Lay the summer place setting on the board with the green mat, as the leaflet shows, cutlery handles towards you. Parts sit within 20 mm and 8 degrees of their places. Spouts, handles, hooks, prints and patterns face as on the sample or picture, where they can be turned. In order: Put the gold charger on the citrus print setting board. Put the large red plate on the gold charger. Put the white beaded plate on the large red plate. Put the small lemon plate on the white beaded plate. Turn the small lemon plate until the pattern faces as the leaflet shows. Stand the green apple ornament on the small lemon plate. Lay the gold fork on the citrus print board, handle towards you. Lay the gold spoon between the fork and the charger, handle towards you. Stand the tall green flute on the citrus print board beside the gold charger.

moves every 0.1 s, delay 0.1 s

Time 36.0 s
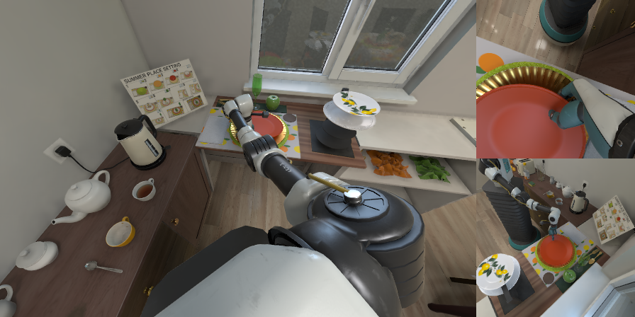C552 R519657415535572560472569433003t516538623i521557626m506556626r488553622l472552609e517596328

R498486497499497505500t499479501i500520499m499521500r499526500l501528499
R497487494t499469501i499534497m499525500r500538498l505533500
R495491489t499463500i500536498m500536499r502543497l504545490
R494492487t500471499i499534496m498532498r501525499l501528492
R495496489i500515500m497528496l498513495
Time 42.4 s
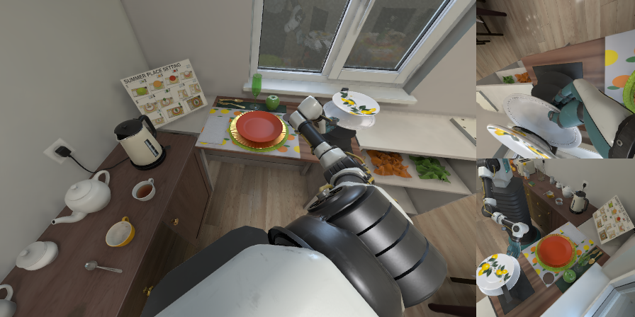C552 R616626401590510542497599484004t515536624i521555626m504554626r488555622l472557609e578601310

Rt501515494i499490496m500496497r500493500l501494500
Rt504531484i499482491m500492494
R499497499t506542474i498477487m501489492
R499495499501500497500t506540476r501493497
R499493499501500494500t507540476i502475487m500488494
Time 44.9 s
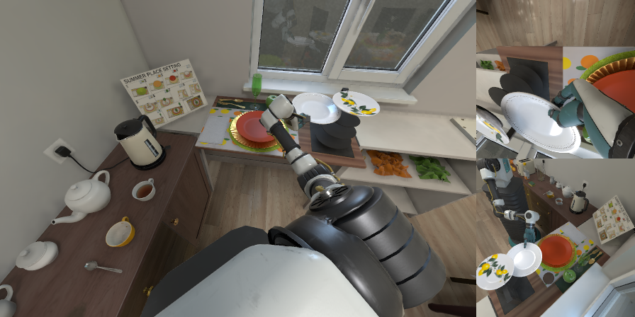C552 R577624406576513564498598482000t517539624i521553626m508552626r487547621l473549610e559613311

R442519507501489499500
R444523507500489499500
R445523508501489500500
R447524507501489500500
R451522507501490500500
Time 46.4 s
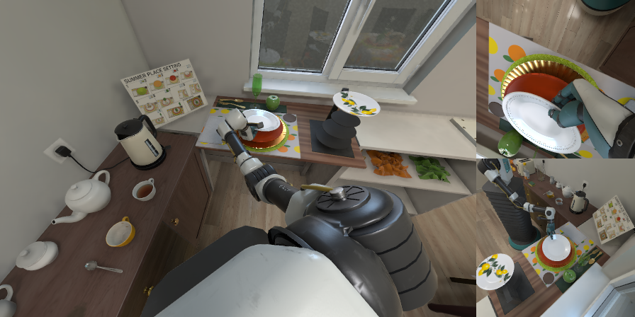C552 R523650416546536581497592461000t517539624i522553626m504551625r488547621l473549610e519613314

R501502502478500508500i497475487r502493497
R501502501480499510500t501525489i498484493m501494497r501496498
R502500501486497511500t500504499i500497499m500499499r500499500
R503497502492495512500t500497501i500501500m500502500r500502500l500502500
R504496502496494512500t499495500i499503499m500503499r500503499l500504500
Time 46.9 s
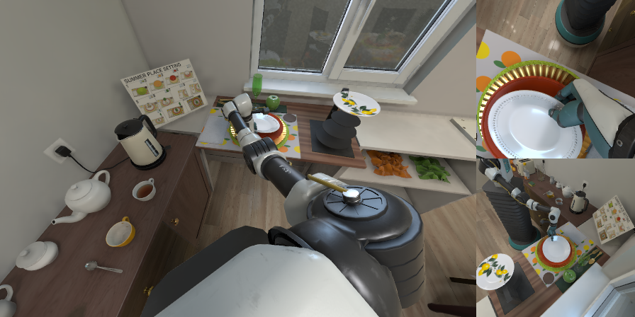C552 R523653417538566565487573434000t517540623i523554626m504551625r487548622l473549610e517596327

R503494502497494512500t499498500i499500499m500500499r500500499l500502500
R502490501498495510500t499497500i500501500m500502500r500501499l500503500
R500486499498497507500t500490500i500511500m500510500r500516500l500515500
R499485496499498503500t499478501i500521499m500526500r500532500l499525500
R498486493t499469501i500536497m500535499r501542497l500529501
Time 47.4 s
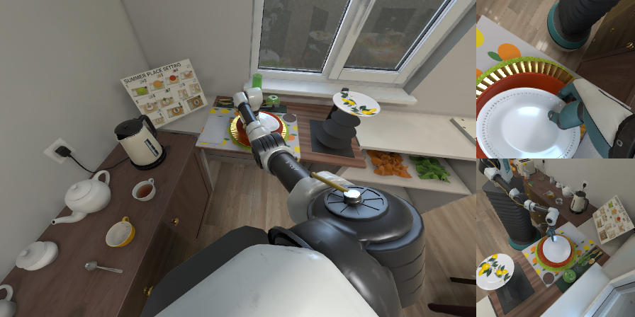C552 R524651418518576562480565427009t516534624i522559626m504557625r487555622l473556610e523595330

R497489490t499464500i499547494m501541497r501536499l498530497
R496492489i497537494m501527499r501522499l498524494
Rt500486498i498516497m500513500l500513495
R499498496i500496502m500501501r500503500l501509496
Ri501490505
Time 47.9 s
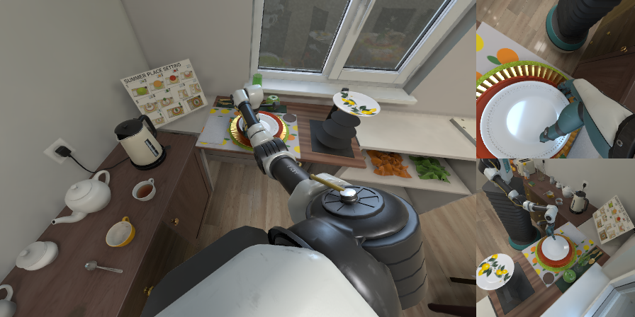C552 R522647415517576562480565426096t515492624i520614620m504605624r487603621l471598606e525599328

Rt500499500m500498501
Ri500495502l500502499
hold
R500497498
R501497497
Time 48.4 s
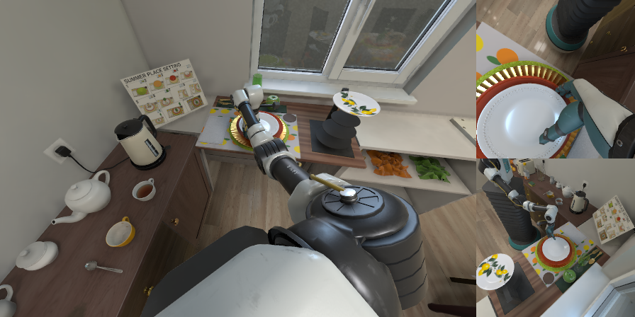C552 R522647415517576562480564426096t515490624i521603625m504603626r487604621l472602604e525599327

hold
hold
hold
R499486496507501498500
R499474492515501496500
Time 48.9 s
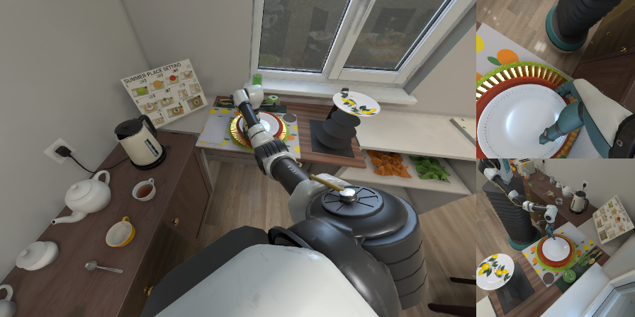C552 R523647415517577562480564426096t515490624i521603625m504603626r487604621l472603603e526599327

R504467489518503493500t500509500i500490500m500493499r500490501l500494503
R517463488518508491500t500513500i500487500m500489499r500486501l501491504
R531461490517515489500t500512500i500489500m500489500r500487500l501491504
R543464492513519489500t500512500i500489500m500487500r500489500l500493503
R549469494510523489500t500513500i500488500m500488500r500489500l500485502
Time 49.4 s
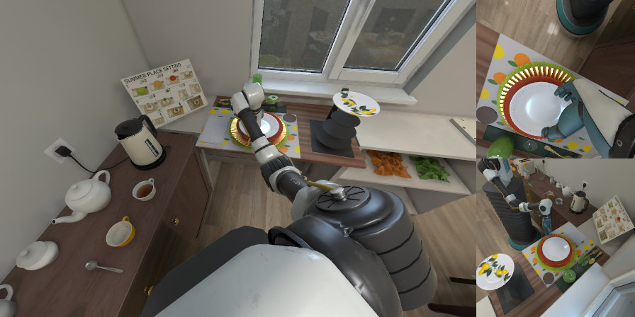C552 R529631412533554577482584449075t515502624i521590625m504593625r487591622l473594607e532611319

R552473495507524489500t500512500i500489500m500488500r500488500l500485501
R552474495507524490500t500511500i500488500m500488500r500488500l500488500
R553474494506524490500t500510500i500488500m500488500r500488500l500490500
R554476493506524490500t500509500i500489500m500488500r500489500l500493500
R554477492505524490500t500509500i500494500m500495500r500494500
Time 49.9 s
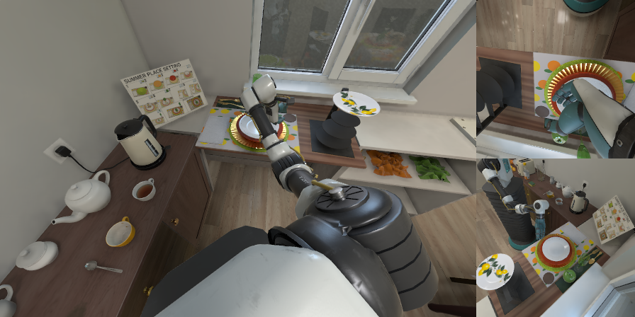C552 R556617409570535563482593468039t515519624i521572626m504574625r487573622l472575609e541608321

R554477491505524490500t500503500i500497500m500495500r500497500l500496500
R554478490504524490500t500503500r500499500
R553480489503523491500t500504499i500496499
R551484489501520493500t500501500i500499500
R546490491499515496500t500501500
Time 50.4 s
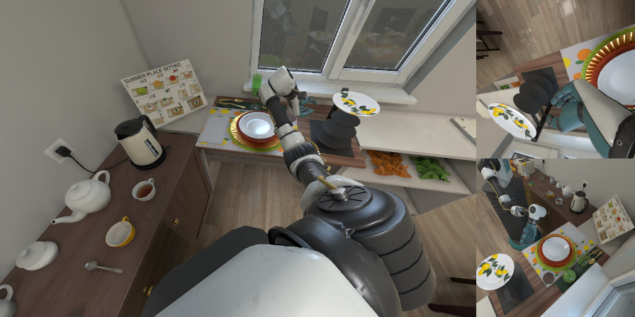C552 R585606404594517530488598482023t515528624i521565625m504566625r487566622l473568609e550600326

R540499496499509498500i500502500
R530504501500504499500
R516504502
hold
hold
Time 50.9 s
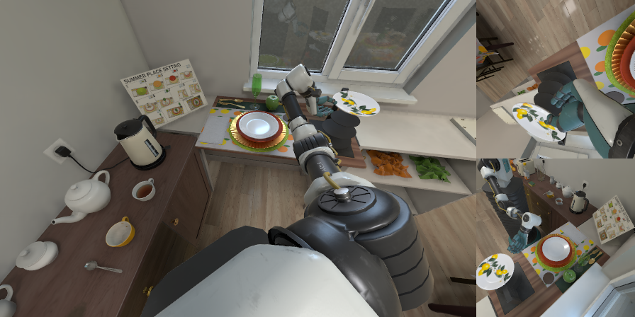C552 R603606403598513515489598483022t515528624i521565625m504565625r487566622l473568609e555594328

hold
hold
hold
R507501500
R513503503
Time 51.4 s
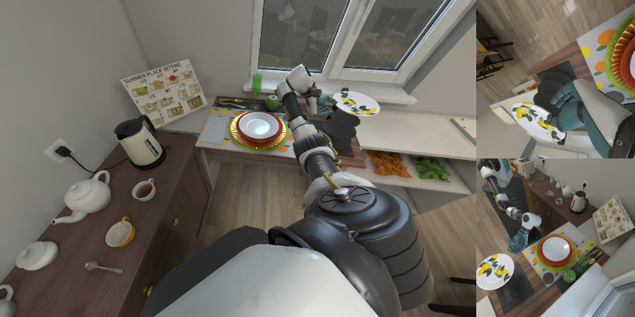C552 R603606403598513516489598483022t515528624i521566625m504565625r487566622l473568609e555594328

R517504504
R516504504
R515503503
R515502503
R515503503
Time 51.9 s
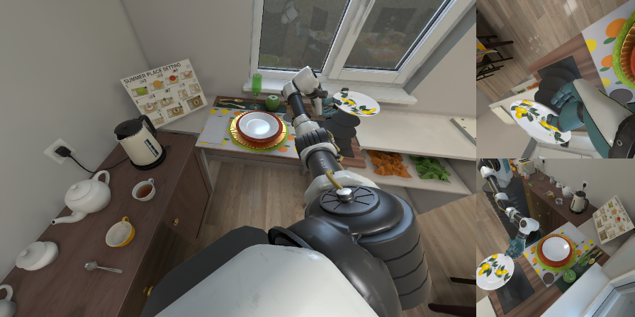C552 R611609406598513515489598483022t515528624i521566625m504565625r487566622l473568609e556591330

R514503503
R509501501
hold
hold
Rt500505500i500496500m500495500r500495500l500495500
hold
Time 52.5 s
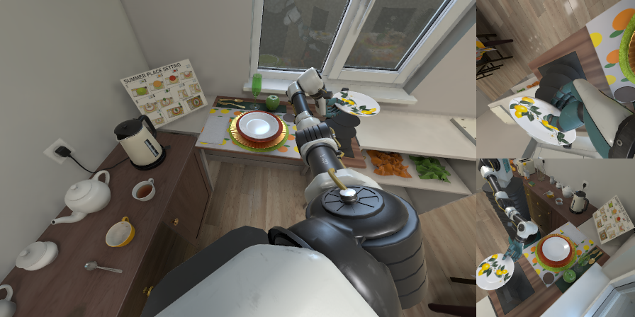C552 R616610408598514515489598483022t515528624i521566625m504565625r487566622l473568609e555587332

Ri500496500m500495500r500494500l500495500
Rt500504500i500496500m500495500r500494500l500495500
Rt500504500i500496500m500495500r500494500l500495500
Rt500504500i500496500m500495500r500494500l500494500
Rt500499500i500496500m500495500r500494500l500494500
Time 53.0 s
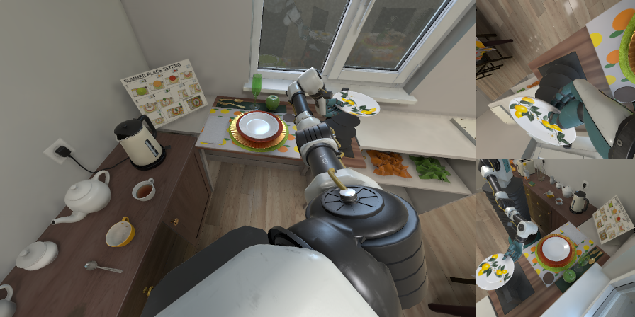C552 R616610408598514516489598483009t515535624i521559625m504557625r487557622l472560609e555587332

Rt500499500i500496500m500495500l500495500
Ri500495500m500496500
Ri500495500
R499497498t500509498i500497499m500498499r500497500l500498500
R499494498499500497500t502526490i499490495m500494496r500496500l500496500
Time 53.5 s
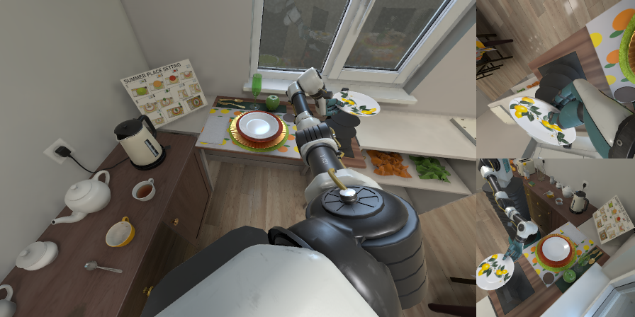C552 R616610408598514516489598483003t515534625i521553626m504551626r487551622l472553609e555587332

R499490498499500495500t505538480i499482490m501490494
R499489497498499494500t506539477i499478488m501487493
R499489497499499494500i499477487m501486492r502493496
R499491497499500495500l500499500
hold
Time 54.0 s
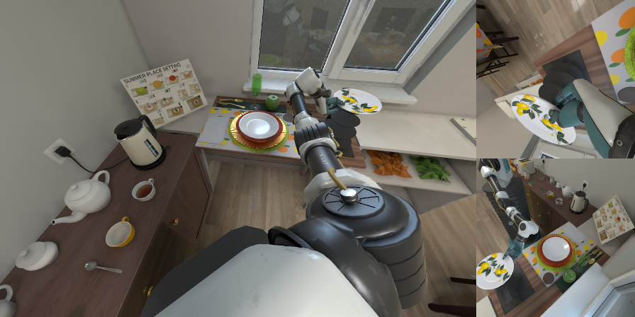C552 R616607408598507516496598481000t516539623i520553625m504551625r488547622l472550609e554587332

Rt504538478i498476488m503488494r500498499
hold
hold
hold
hold
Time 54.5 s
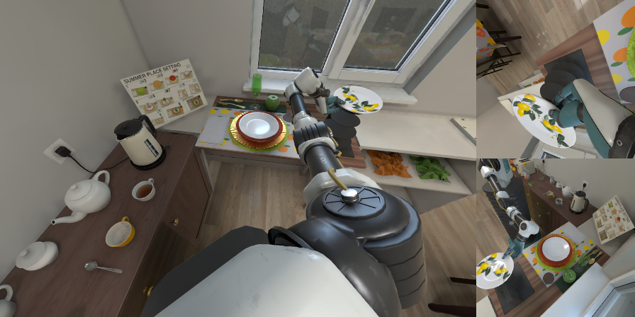C552 R616606408599505516498598480000t516539624i521553625m502550625r488546621l472549609e553587333

R500497496i498476487m504487493
hold
hold
hold
R492496497497498502500
R483495498494496504500
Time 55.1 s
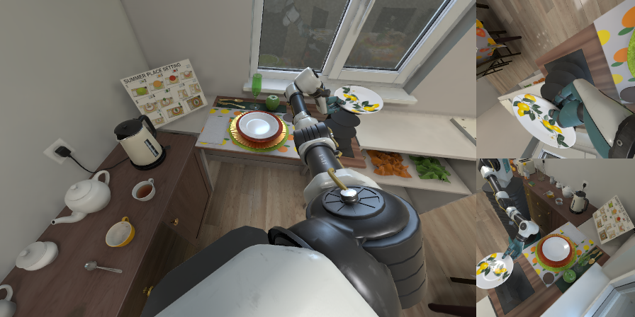C552 R616606407599505516498598480000t516539624i521553625m502550625r488546621l472549609e554587332

R472496498494493504500
R466496498497491501500t503538478m504487492
R459498497500489500500
R454498497501488499500
R449499498500487499500
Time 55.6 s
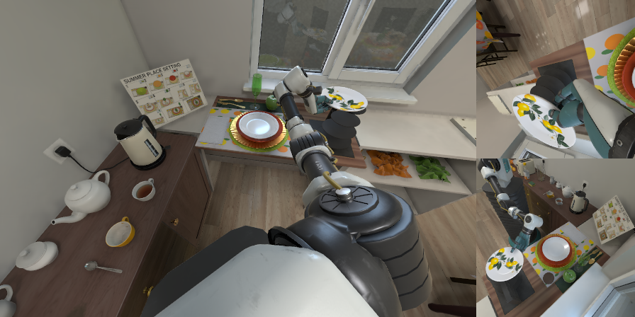C552 R602606408595511528497596473000t516539624i521553625m502550625r488546621l472549609e552594329

R444501499500486499500
R443508500500485500500
R444516500500485500500
R446523501500485499500
R447527501501486499500
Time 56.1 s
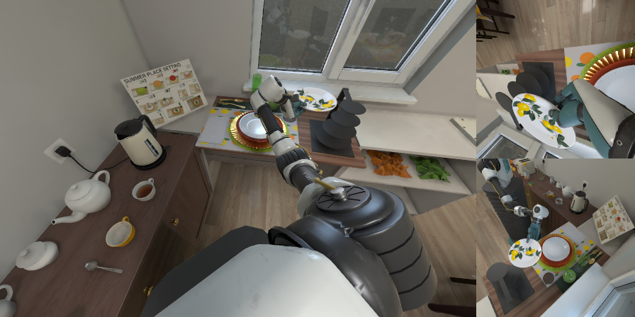C552 R572611409584511552504596473000t516539624i521553625m502550625r488546621l472549609e544605323

R449528501501486499500t502538478i498476486m503486491
R450529501501486500500
R451530502500486500500
R452530503500486500500i498476487m501487492r500498499
R456529503500487500500
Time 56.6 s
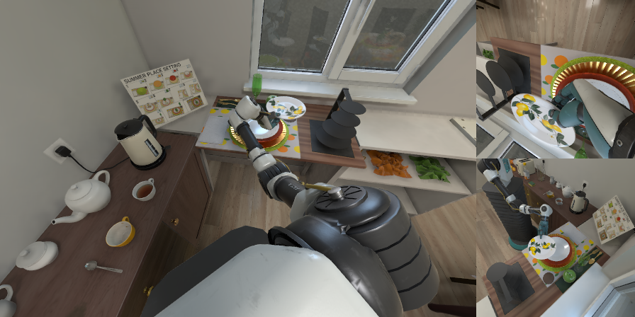C552 R549625411571511569510596475000t516539624i521553625m504550625r488546621l472549609e530614315

R460527502501488500500
R465524502501490499500
R469522502500491500500
R475518502497492501500
R480515501494494502500
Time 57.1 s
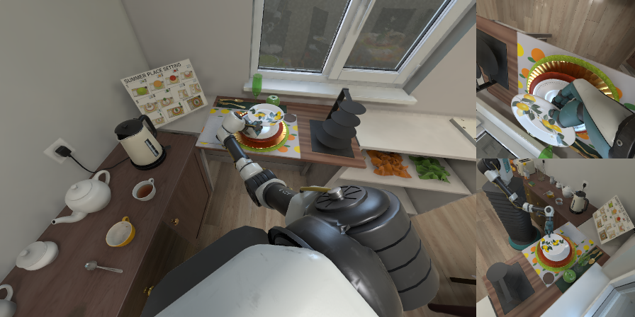C552 R527640414555512582515596476000t516539624i521553625m505551625r487546621l472549609e519617309

R489510500491496503500
R495506499489499505500
R501503500487500505500
R501502501484500506500
R501502502481500507500t501537478
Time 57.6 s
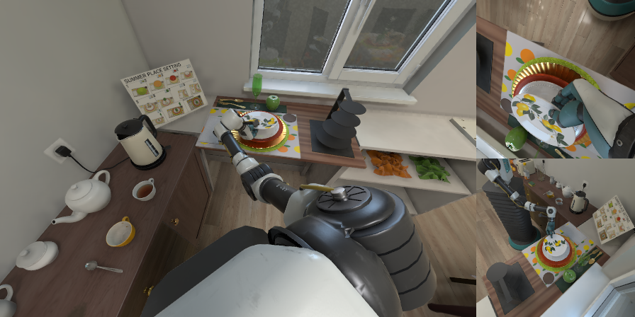C552 R524647415550531581510591459000t516539624i521553625m505551625r487546621l472549609e516613313

R501502503479500508500
R501502503480500507500
R501501502483500506500
R501501501485500507500t500529486i499481491m500490495
R502499502490499511500t499510496i500493497m500496498r500499500
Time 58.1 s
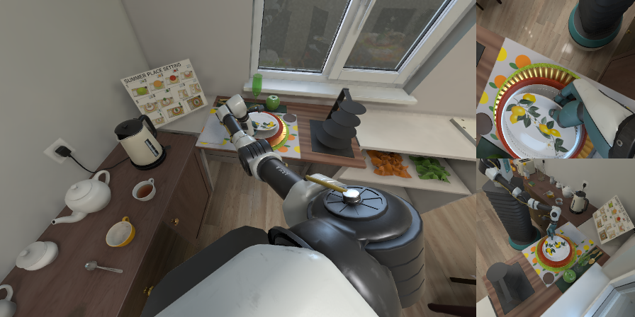C552 R524650416545561566500573432000t516540623i521554625m505551625r487547621l472549609e513598325

R504497504496497516500t500498501i501500500m500501500r500501500l500501500
R506496505499496518500t500496500i501502499m501503499r500503500l500504500
R506494505499496518500t500498500i500499499m501500499r500501499l500501500
R504490503499498516500t499497500i500501500m501501500r500502499l500503500
R502486500500499512500t499492500i500507500m500509500r499510500l500508500
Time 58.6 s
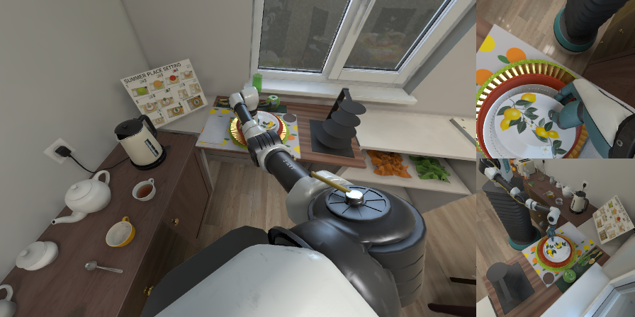C552 R525650419526574562487567427003t516537623i521556625m505554625r487550622l472551609e520593330

R500485497500499506500t499479501i500520500m500527501r499528500l500525500
R498486494t500471501i500525500m500533499r499543498l501528501
R497489493t500465501i500538499m500535499r501544497l499537496
R497494491t500474500i500537497m499524500r502527499l499526495
R498496493t500483499i499528495m499516500l501515495
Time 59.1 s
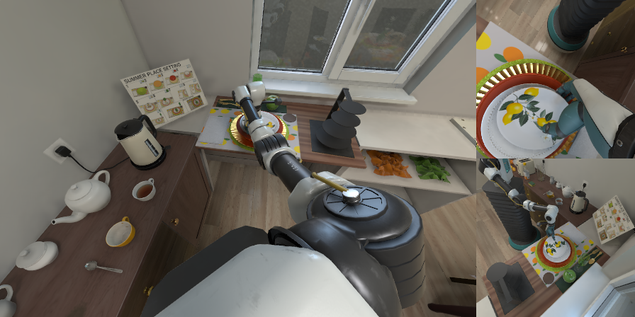C552 R524645418517576562481565426077t515501626i521594626m505593625r486599620l472590609e525596330

R499497496i500511497r501502501l501508496
Ri500496502m500503499r500500501
Ri500491504
hold
hold
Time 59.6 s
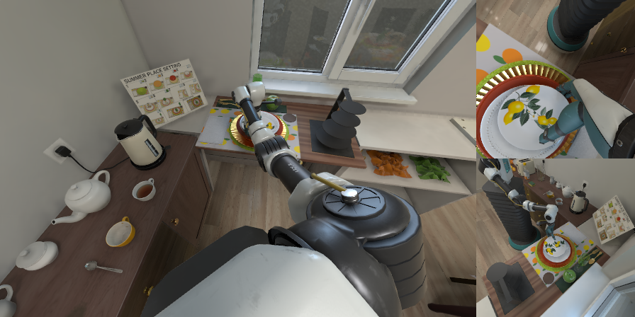C552 R524644417517576562481565426096t515491624i521605624m504604625r487604621l472602603e526597329

Rm500499500
R500498500
hold
hold
hold
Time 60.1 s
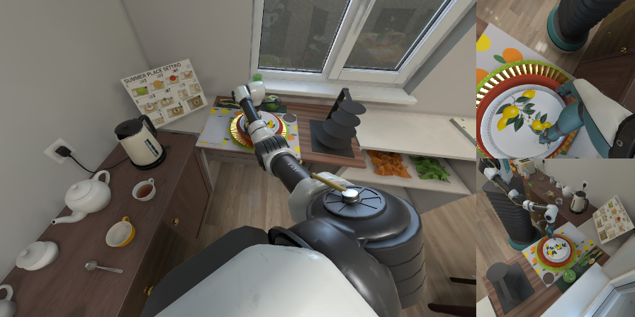C552 R524644417517576562481564426096t515491624i521603625m504604625r487604622l472602603e525597329

hold
R499487496507500499500
R498476493514500497500
R498465490515500496500t500506500i500494500m500494500r500495500l500497502
R498458492512500497500
R498462495507500498500t500504500i500496500m500499500r500495500l500496502
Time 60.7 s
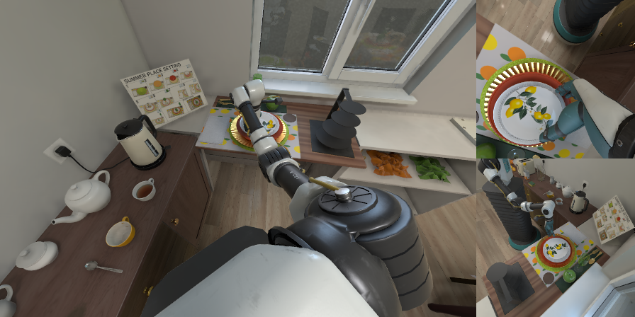C552 R524634415519565573483576437091t515494624i521599625m504600625r487601622l472601604e529605324

R499478498503500499500t500510501i500495501m500497500r500497500
Rt500501500i500499500m500498500
Rt500499500
hold
hold
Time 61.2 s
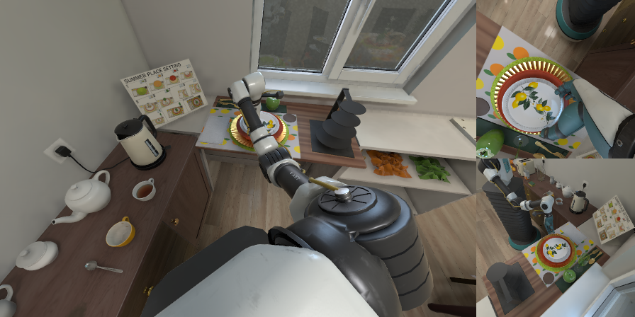C552 R523627415520562576484579440083t515498624i521596625m504597625r487597622l472598606e529605323

B501495501
B504486503
B507476506
R503501502500500500500 B510468509
B512459511
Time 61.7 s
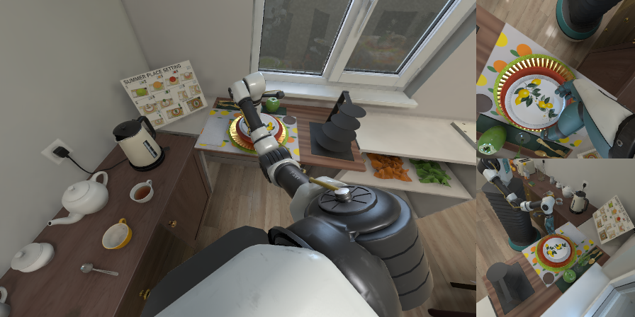C552 R524626416520561576484579441085t515497624i521596625m504597625r487597622l472598606e530605324

R501500501 B514452512
B515446513
B517443515
B518441516
B518440516
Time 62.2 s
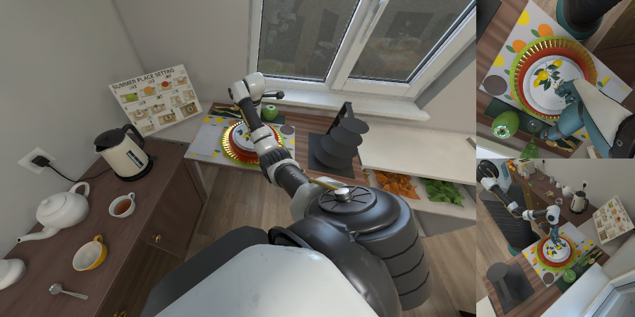C552 R524627416520561576484579441085t515497624i521596625m504597625r487597622l472598606e530605324

B517440515
B516443514
B515448513
B514454512
B512461510
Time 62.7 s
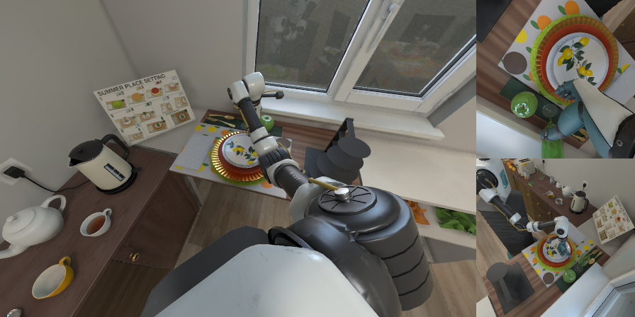C552 R523627415520561576484579441085t515497624i521596625m504597625r487597622l472598606e527605320

B509468508
B506477506
B504487504
hold
hold
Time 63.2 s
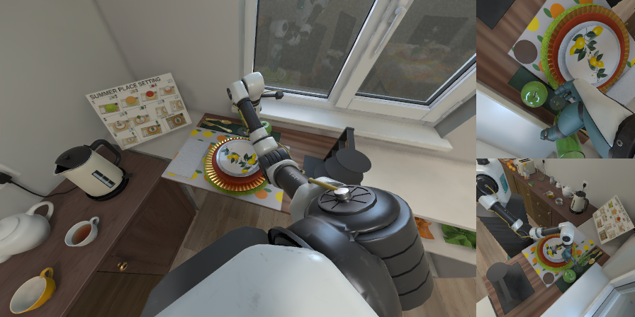C552 R522627414520562576484579441085t515497624i521596625m504597625r487597622l472598606e528605322

hold
hold
hold
hold
hold
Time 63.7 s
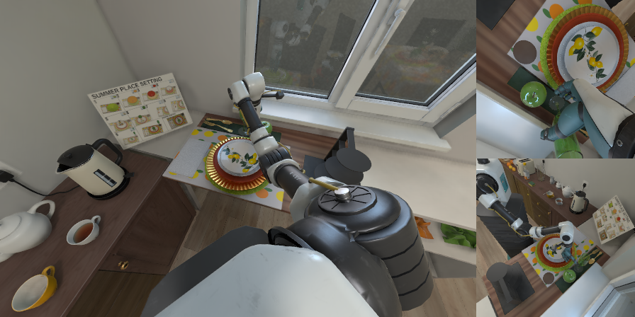C552 R524627415520561576484579441085t515497624i521596625m504597625r487597622l472598606e530605324

hold
hold
hold
hold
R494504488496509508500
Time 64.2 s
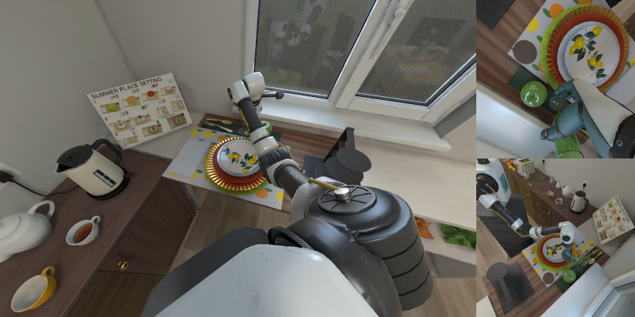C552 R523627415520561576484579441085t515497624i521596625m504597625r487597622l472598606e530605323

R487510477492518517500
R484514469490523521500
R484513468489523521500
R484513467487523520500
R483512468486523520500
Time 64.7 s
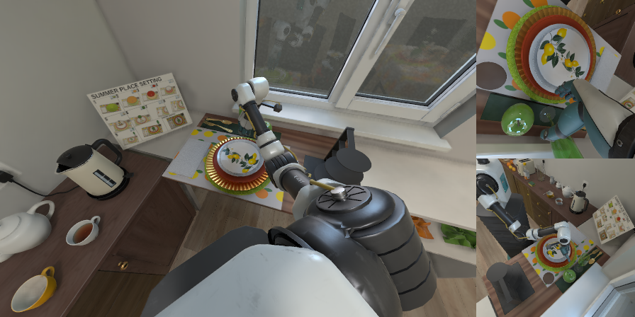C552 R517633403522577560446560442085t515497624i521596625m504597625r487597622l472598606e535608321

R483512468485523519500
R483511468484523518500
R483511467482523517500
R483512468481522517500
R484514469480522516500
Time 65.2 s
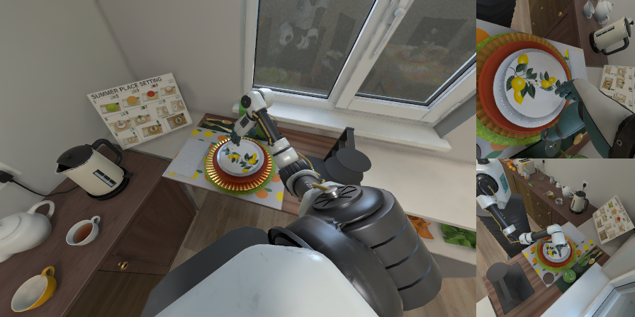C552 R508641386513595528412524459085t515497624i521596625m504597625r487597622l472598606e547612316

R485518470481522514500
R489524476484517511500
R492528484489511507500
R496525492494506504500
R498518496
